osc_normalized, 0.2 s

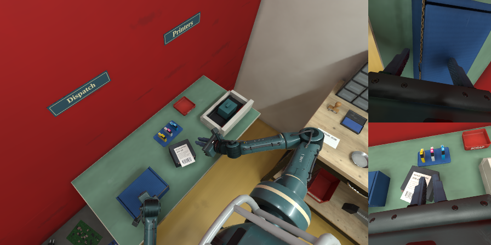R 455 -319 191, 81 9 -58, 11 -99 1, 14. L 455 48 79, 36 -6 -93, 92 -13 36, 79. Base. Camera 192 82 1141, 35 -39 -85, -73 -68 0

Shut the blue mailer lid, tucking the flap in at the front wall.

[0.000, 0.000, 0.000, 0.000, 0.000, 0.000, 0.74, 0.002, 0.002, -0.044, -0.004, -0.050, 0.000, -0.43, 0.000, 0.000, 0.000]
